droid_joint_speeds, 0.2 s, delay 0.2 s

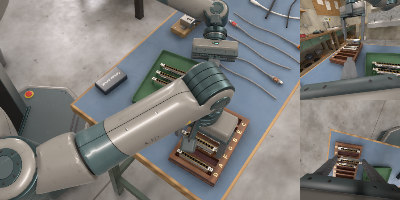R joints 80 44 -68 77 83 -96 -30, 720 -348 76, 8 12 -99, -88 48 -1, 99. L joints 66 0 -57 37 120 -63 98, 763 -184 38, -4 -95 -31, -100 5 -1, 0. Torso joints 646. Camera 627 -688 745, -4 56 -83, 100 7 0

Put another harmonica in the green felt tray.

[-0.06, -0.09, 0.03, 0.48, 0.04, -0.05, 0.44, 0.31, 0.00, 0.00, 0.00, 0.00, 0.00, 0.00, 0.00, 1.00, 0.000]
